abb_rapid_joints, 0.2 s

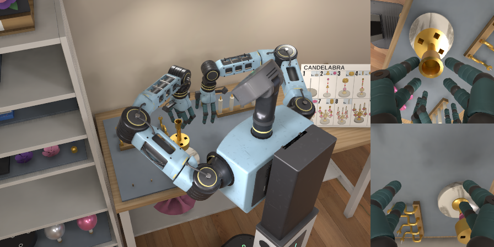R joints 106 45 -104 108 100 -79 -94, 462 -140 178, 4 9 -100, -91 42 0, 88, tips 19 -52 131, 19 52 132, -19 51 131, -19 -52 132. L joints 116 20 -101 97 -66 86 79, 430 21 253, 0 0 -100, 99 10 0, 35, tips 18 26 131, 19 -26 131, -19 -25 131, -19 26 131. Torso joints 645. Base. Camera -455 731 1285, 57 -47 -68, -65 -76 -3
T_ROB_R: MoveAbsJ [105.6,44.9,-103.6,107.7,100.0,-78.6,-94.4], vmax, fine, tool0;
T_ROB_R: g_MoveTo 88.4;
T_ROB_R: Set_thumb [18.8,-52.4,131.1];
T_ROB_R: Set_index [18.6,52.2,131.6];
T_ROB_R: Set_middle [-18.6,51.4,130.8];
T_ROB_R: Set_ring [-18.6,-52.2,131.6];
T_ROB_L: MoveAbsJ [116.1,20.3,-101.2,96.7,-66.3,85.7,78.9], vmax, fine, tool0;
T_ROB_L: g_MoveTo 35.0;
T_ROB_L: Set_thumb [18.1,25.5,130.8];
T_ROB_L: Set_index [18.6,-25.7,131.0];
T_ROB_L: Set_middle [-18.6,-25.4,131.0];
T_ROB_L: Set_ring [-18.6,25.7,131.0];
Set_torso [644.8];
Set_base [0.0,0.0,0.0];

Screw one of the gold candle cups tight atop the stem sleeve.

T_ROB_R: g_MoveTo 88.7;
T_ROB_R: Set_thumb [18.8,-52.2,131.1];
T_ROB_R: Set_index [18.6,52.7,131.4];
T_ROB_R: Set_middle [-18.6,51.5,130.7];
T_ROB_R: Set_ring [-18.6,-52.3,131.6];
T_ROB_L: MoveAbsJ [118.8,19.7,-104.9,94.8,-63.6,83.9,109.4], vmax, fine, tool0;
T_ROB_L: g_MoveTo 35.2;
T_ROB_L: Set_thumb [18.1,25.6,130.6];
T_ROB_L: Set_index [18.6,-25.9,131.0];
T_ROB_L: Set_middle [-18.6,-25.0,130.7];
T_ROB_L: Set_ring [-18.6,25.0,130.8];
Set_base [0.1,-0.1,0.0];
